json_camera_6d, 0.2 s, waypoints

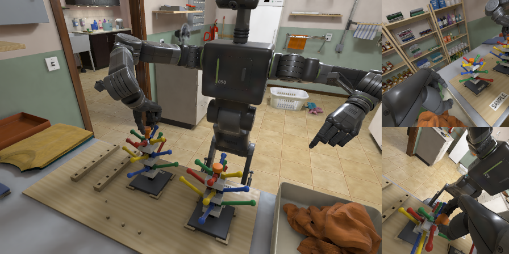R -157 5 728, -2 86 50, 40 -45 80, 22, tips 15 29 124, 24 66 125, 7 66 125, -10 42 56, -22 42 51. L 358 45 596, -43 77 47, 60 -14 78, 18, tips 15 -24 124, 16 -70 125, 6 -44 74, -10 -40 66, -22 -39 60. Base. Camera 644, 2 -86 -50
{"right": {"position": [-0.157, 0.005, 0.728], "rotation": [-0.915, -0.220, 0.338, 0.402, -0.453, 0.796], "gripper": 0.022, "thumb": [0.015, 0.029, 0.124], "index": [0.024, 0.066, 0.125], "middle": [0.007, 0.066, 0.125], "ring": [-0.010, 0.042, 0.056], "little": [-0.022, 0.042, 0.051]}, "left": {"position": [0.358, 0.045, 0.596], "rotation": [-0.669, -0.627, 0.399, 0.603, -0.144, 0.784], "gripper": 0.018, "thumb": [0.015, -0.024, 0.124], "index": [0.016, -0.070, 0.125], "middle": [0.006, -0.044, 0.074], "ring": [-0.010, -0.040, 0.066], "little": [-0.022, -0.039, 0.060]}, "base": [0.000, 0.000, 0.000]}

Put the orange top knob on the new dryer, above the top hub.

{"right": {"position": [-0.157, 0.009, 0.731], "rotation": [-0.915, -0.223, 0.336, 0.403, -0.458, 0.792], "gripper": 0.007, "thumb": [0.020, 0.066, 0.107], "index": [0.021, 0.046, 0.118], "middle": [0.006, 0.046, 0.116], "ring": [-0.011, 0.043, 0.056], "little": [-0.021, 0.041, 0.052]}, "left": {"position": [0.358, 0.045, 0.596], "rotation": [-0.669, -0.627, 0.400, 0.603, -0.143, 0.784], "gripper": 0.018, "thumb": [0.015, -0.024, 0.124], "index": [0.015, -0.070, 0.125], "middle": [0.006, -0.044, 0.074], "ring": [-0.010, -0.041, 0.066], "little": [-0.021, -0.039, 0.059]}, "base": [0.000, 0.000, 0.000]}
